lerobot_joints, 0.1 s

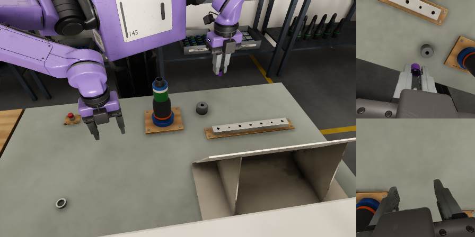R joints 144 67 30 130 -56 -85 91, 389 -276 130, 0 0 -100, -25 -97 0, 63. L joints 158 18 32 123 -19 -60 51, 394 122 201, 0 0 -100, -25 -97 0, 17. Torso joints 735. Base. Camera 838 -314 601, -59 36 -72, 53 85 -2
{"right_j1.pos": 144.0, "right_j2.pos": 66.5, "right_j3.pos": 29.9, "right_j4.pos": 129.9, "right_j5.pos": -55.8, "right_j6.pos": -85.3, "right_j7.pos": 90.7, "right_grip.pos": 67, "left_j1.pos": 157.7, "left_j2.pos": 17.6, "left_j3.pos": 32.0, "left_j4.pos": 123.2, "left_j5.pos": -18.7, "left_j6.pos": -59.6, "left_j7.pos": 50.7, "left_grip.pos": 18, "t1.pos": 734.8, "forward.pos": 0.0, "left.pos": 0.0, "turn_left.pos": 0.0}

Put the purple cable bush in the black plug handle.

{"right_j1.pos": 144.1, "right_j2.pos": 66.6, "right_j3.pos": 29.9, "right_j4.pos": 129.9, "right_j5.pos": -55.7, "right_j6.pos": -85.3, "right_j7.pos": 90.7, "right_grip.pos": 67, "left_j1.pos": 159.6, "left_j2.pos": 13.0, "left_j3.pos": 40.3, "left_j4.pos": 120.1, "left_j5.pos": -10.3, "left_j6.pos": -64.7, "left_j7.pos": 56.1, "left_grip.pos": 0, "t1.pos": 734.3, "forward.pos": 0.1, "left.pos": 0.0, "turn_left.pos": 0.0}
